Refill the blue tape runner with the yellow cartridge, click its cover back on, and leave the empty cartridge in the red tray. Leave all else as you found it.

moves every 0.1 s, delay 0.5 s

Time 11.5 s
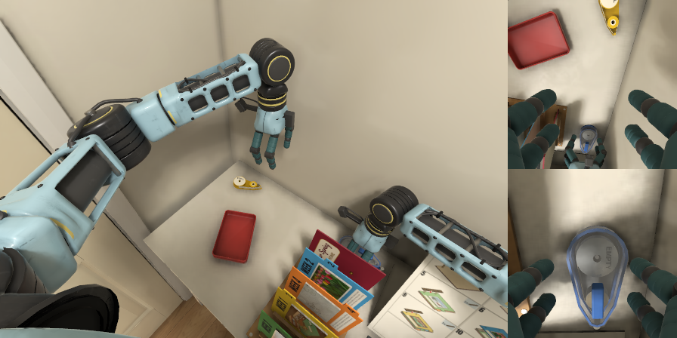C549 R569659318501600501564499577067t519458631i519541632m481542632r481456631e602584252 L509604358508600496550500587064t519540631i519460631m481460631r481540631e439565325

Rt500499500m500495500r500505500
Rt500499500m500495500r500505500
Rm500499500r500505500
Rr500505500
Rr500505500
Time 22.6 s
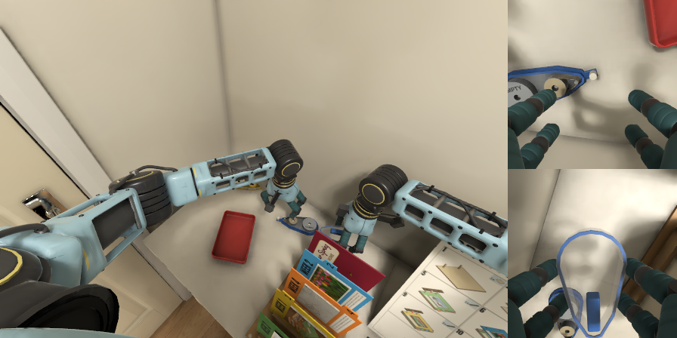C549 R559648321496600501474500403053t519465630i519534632m481529631r481472631e601574258 L519653350507599508410503544064t519540631i519460631m481460631r481540631e446592313

R499499498500500499500 L515500488496439500500
L516500489497438501500e525502490
L515501489497443501500
L513503490498450501500
L508507493499465501500
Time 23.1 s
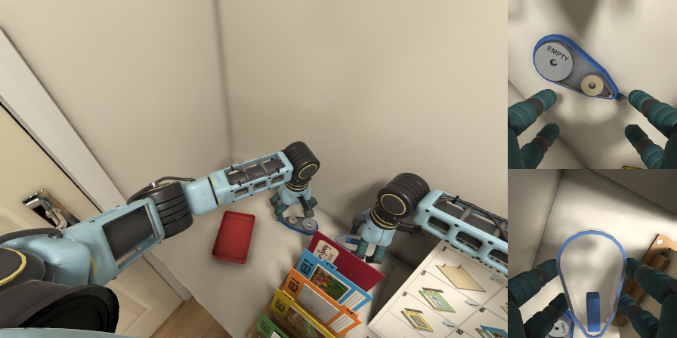C549 R566647316499600500474500403053t519465630i519534632m481529631r481472631e606572253 L526653346504600504407505464064t519540631i519460631m481460631r481540631e455595309

L504510495
L501509498500491500500
hold
hold
L499500499
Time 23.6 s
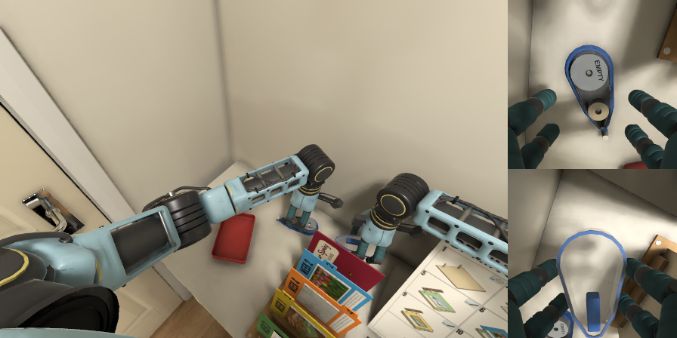C549 R566647315500600500474500403053t519465630i519534632m481529631r481472631e606572253 L532653342501600501459501409064t519540631i519460631m481460631r481540631e464596305

hold
hold
hold
hold
L498499499
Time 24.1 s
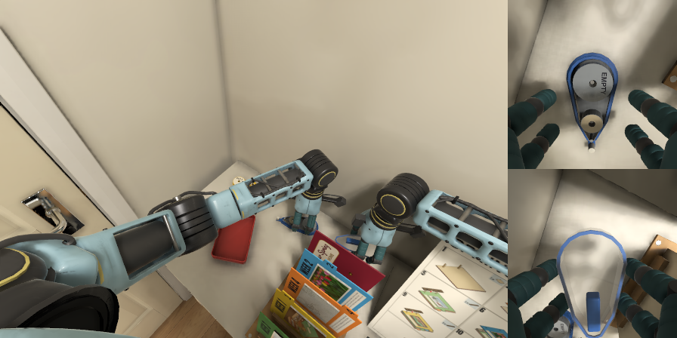C549 R566647315500600500474500403053t519465630i519534632m481529631r481472631e606572253 L533656341500600500476500403064t519540631i519460631m481460631r481540631e466597303

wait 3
L498506500t500495500i500505500m500505500r500495500
L498511501
L498516500t500495500i500505500m500505500r500495500
L498516500t500495500i500505500m500505500r500495500
L499512499t500495500i500505500m500505500r500495500
L499507499t500495500i500505500m500505500r500495500
L499503499500500500500t500495500i500505500m500505500r500495500
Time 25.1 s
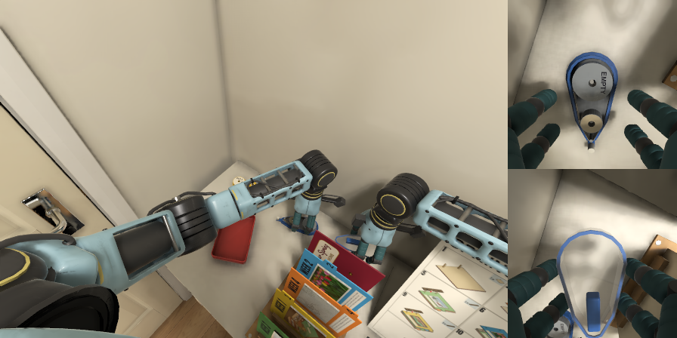C549 R566647315500600500474500403053t519465630i519534632m481529631r481472631e606572253 L533657341500600500475500403061t519538631i519461631m481461631r481539631e466597303

Lt500495500i500505500m500505500r500495500
Lt500495500i500505500m500505500r500495500
Lt500495500i500505500m500505500r500495500
Lt500495500i500505500m500506500r500495500
Lt500499500i500499500m500506500r500496500
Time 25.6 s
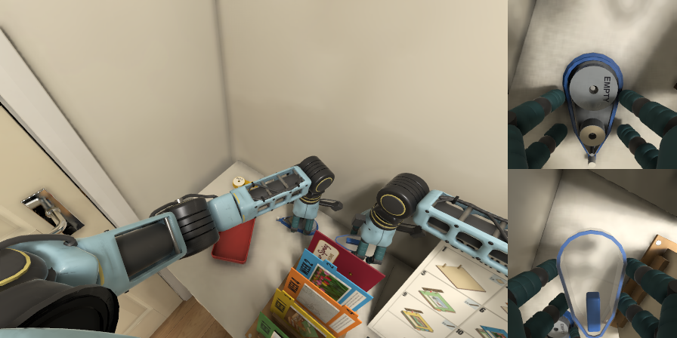C549 R566647315500600500474500403053t519465630i519534632m481529631r481472631e606572253 L532662341500600500475500403046t519531631i519468631m481468631r481532631e467598302

Li500499500m500506500r500496500
Lm500506500r500496501
Lm500506500r500496501
Lm500506500r500495500
Lm500506500r500494500
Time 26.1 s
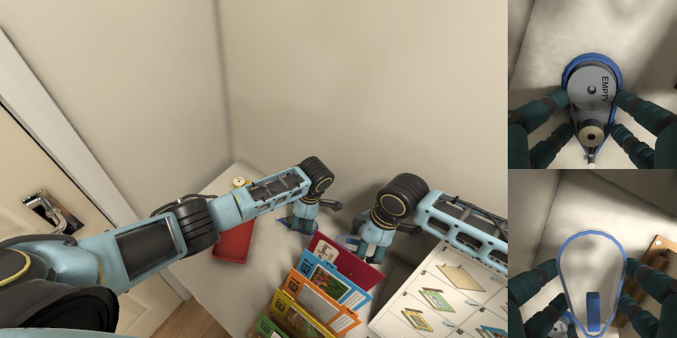C549 R566647315500600500474500403053t519465630i519534632m481529631r481472631e606572253 L532662341500600500475500403037t519526632i519473631m481475631r481525631e467598302

L499500499m500501500r500494500
Lt500496499i500505499m500506498r500495498
Lt500491497i500513497m500514494r500488495
Ri500464487 Lt500486496i500520495m500522491r500481492
Li500520494m500523490r500480491
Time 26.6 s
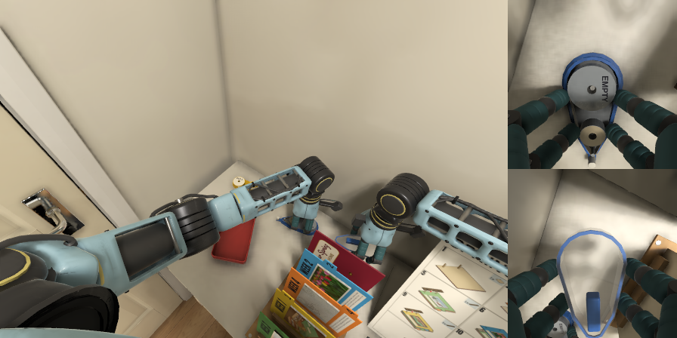C549 R566647315500600500474500403053t519465630i519534632m481529631r481472631e606572253 L532662341500600500475500403039t519526631i519472631m481481632r481520632e467598302

L499498499i500518494
L499490499
L497480499500498500500t500490497i500515496m500520492r500483493
L483469498500487500500t500491498i500513497m500516494r500486495
L466464497500472500500t500492498i500512497m500515494
L446469495500455500500t500491497i500514496m500517493r500484494
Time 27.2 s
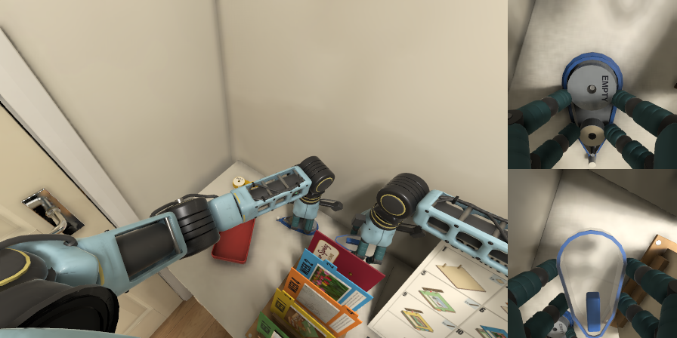C549 R566647315500600500474500403053t519465630i519534632m481529631r481472631e606572253 L532662341500600500475500403034t518524631i519474631m481481632r481519631e467598302

L431478494500443500500t500489497i500517495m500519492r500482493
L422488494499435501500t500488496i500519494m500521491r500480492e441525480
L419494494499432501500
L423497494499435501500
L429499494500440502500t501489497
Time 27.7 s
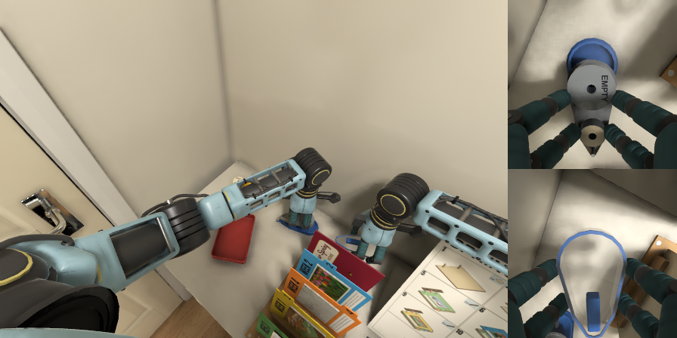C549 R566647315499600500474500403053t519465630i519534632m481529631r481472631e605572253 L527653341500600500491500400034t518524631i519474631m481483631r481518631e462599303

L443500494500452502500
L458501496500464502500
L474501497
L487500498500489501500
Lt500493498i500513496m500516494r500486495
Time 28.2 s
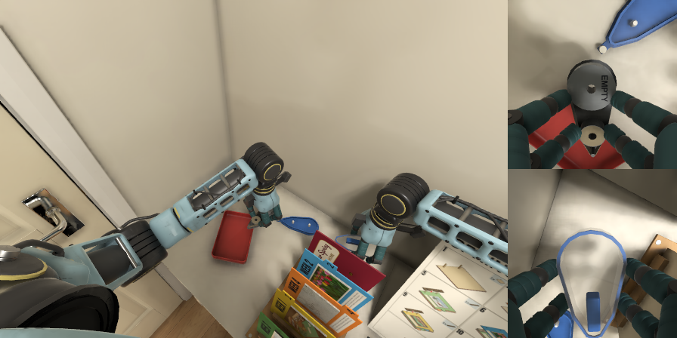C549 R566647315499600500474500403053t519465630i519534632m481529631r481472631e606572253 L500649339501600500566499425033t518523630i519474631m481483631r481518631e441609295

hold
hold
Li500513497
L499500499
L497502496
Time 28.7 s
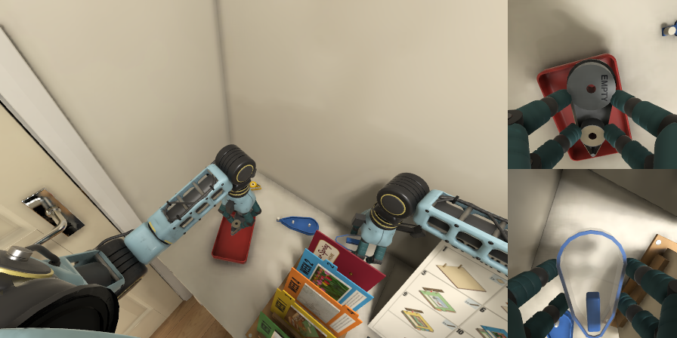C549 R566647315500600500474500403053t519465630i519534632m481529631r481472631e606572253 L487649338500600500590500456033t519523630i519474631m481483631r481518631e432612287

L495506491
L492512485
L490518481
L490524483
L493528487
L496527492
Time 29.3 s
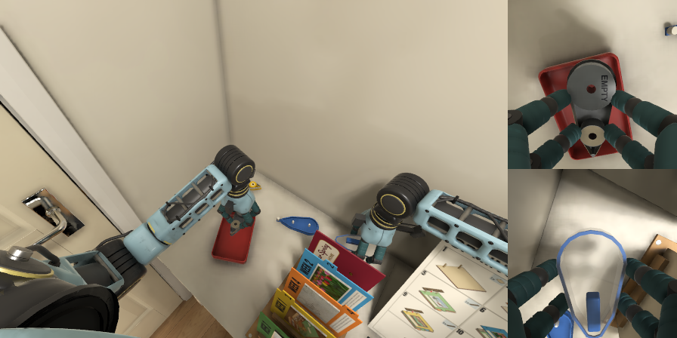C549 R566647315500600500474500403053t519465630i519534632m481529631r481472631e606572253 L486649337500600500590500457034t518523630i519474631m481483631r481518631e431612287

L498523496
Li500514496
L499507499t500493499i500513497
hold
hold
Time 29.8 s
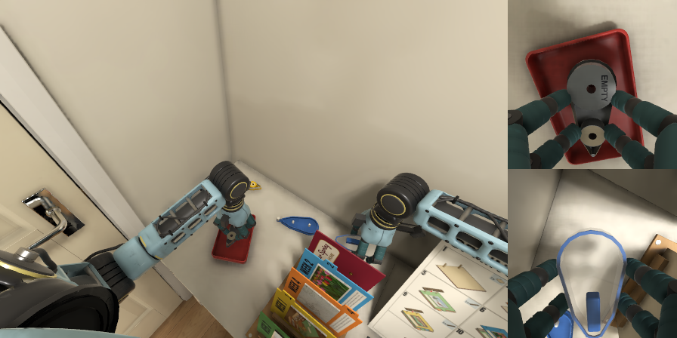C549 R566647316500600500474500403053t519465630i519534632m481529631r481472631e606572253 L483657332500600500590500457034t518523630i519474631m481483631r481518631e427614281

hold
Lt500496499i500506499m500508498r500493498
Lt500500499i500499500m500499500r500499500
L500499499t500502500i500498500m500498500r500502500
L500498499t500504500i500496500m500496500r500504500
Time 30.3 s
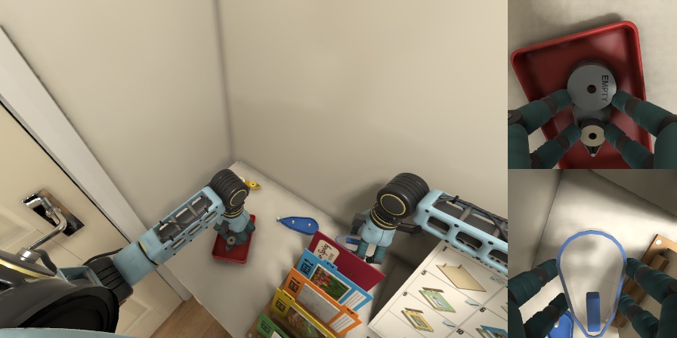C549 R566647316500600500474500403053t519465630i519534632m481529631r481472631e606572253 L483662331500600500590500457034t518524631i519474631m481483631r481518631e427614279

L500491499t500511500i500490500m500484499r500515499
L500482501500501500500t500517500i500483500m500478499r500521499
L501471511500510500500t500512500i500489500m500482499r500517499
L503465525500521500500i500495500m500490500r500510500
L507468544500537500500
L509476559500549500500t501500500
L511485569500558500500
L511492574500561500500
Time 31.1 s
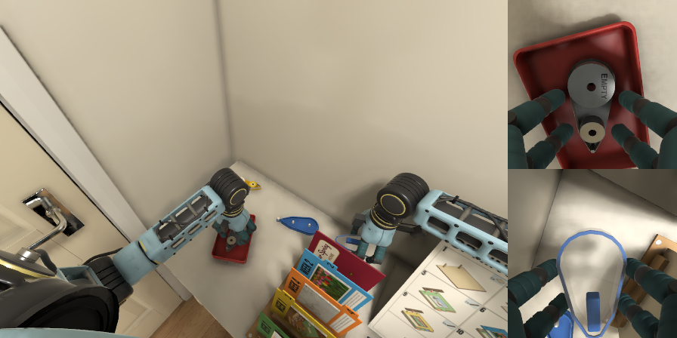C549 R566647316500600500474500403053t519465630i519534632m481529631r481472631e606572253 L483660331500600500590500457054t518534631i519465631m481470631r481530631e427614280

L511497575500563499500
R500499499 L511501574501562499500
L510508567501556498500
L508514556501547499500
L504519537502532499500
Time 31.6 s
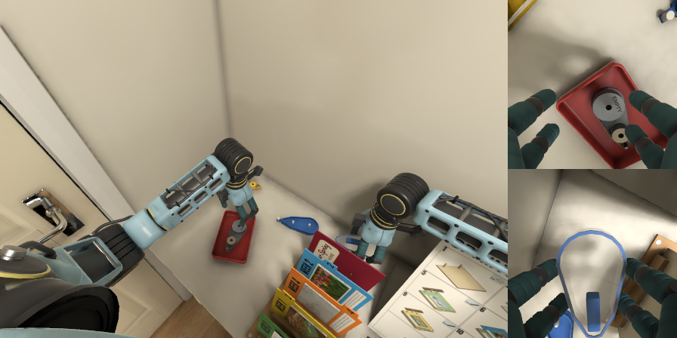C549 R566647316500600500474500403053t519465630i519534632m481529631r481472631e606572253 L485650347499600499561500421065t519540631i519460631m481460631r481540631e431607295

L502519519
L500515507502508500500
hold
hold
hold
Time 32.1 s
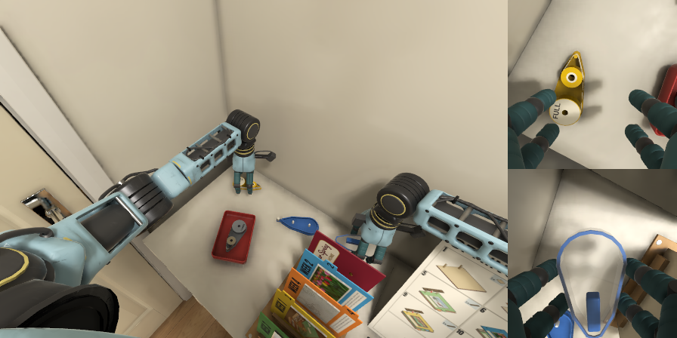C549 R566647315500600500474500403053t519465630i519534632m481529631r481472631e606572253 L490652374500600498489498401065t519540631i519460631m481459631r481540631e445592312

hold
hold
L499499498
hold
L498502498t500495500i500505500m500505500r500495500
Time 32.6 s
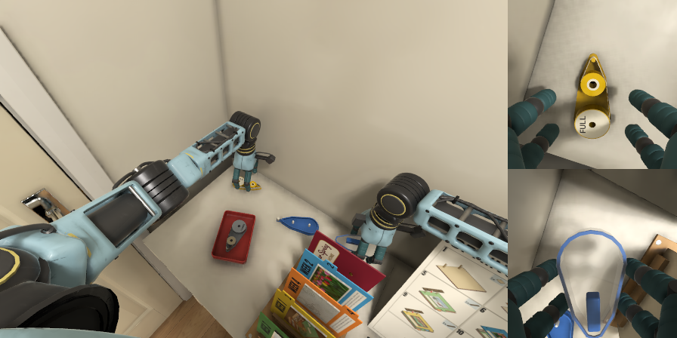C549 R566647315500600500474500403053t519465630i519534632m481529631r481472631e606572253 L490657379500600500473500404065t519540631i519460631m481459631r481540631e452588314

L498507498
L497512498500500499500t500495500i500505500r500495500
L498516498t500495500i500505500m500505500r500495500
L498514498t500495500i500505500m500505500r500495500
L499509498t500495500i500505500m500505500r500495500
Lt500495500i500505500m500505500r500495500
Lt500495500i500505500m500505500r500495500
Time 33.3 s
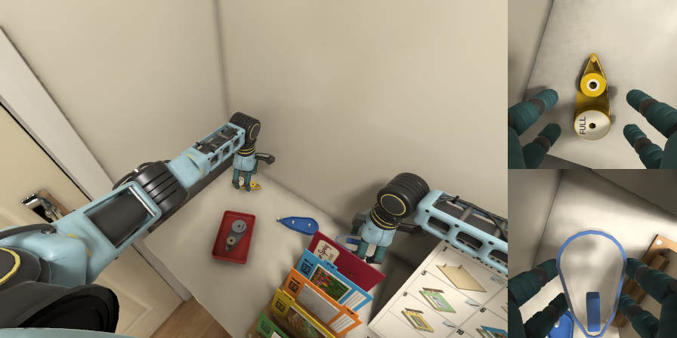C549 R566647315500600500474500403053t519465630i519534632m481529631r481472631e606572253 L490658379500600500473500404059t519537631i519462631m481462631r481538631e451588314

Lt500495500i500505500m500505500r500495500
Lt500495500i500505500m500505500r500495500
Lt500495500i500505500m500505500r500495500
Lt500495500i500505500m500506500r500495500
Lt500495500i500505500m500501500r500500499
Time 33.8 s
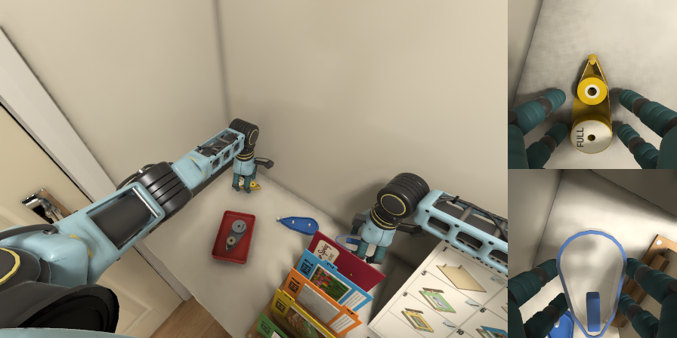C549 R566647315500600500474500403053t519465630i519534632m481529631r481472631e606572253 L490663379500600500473500404045t519530631i519469631m481468631r481531631e453588314

Lt500495500i500505500m500500499r500500499
Lt500496500i500505500m500500499
Lt500495500i500505500
Lt499500500i500505500r500501500
Lt500497499i500505498m500506499r500495499
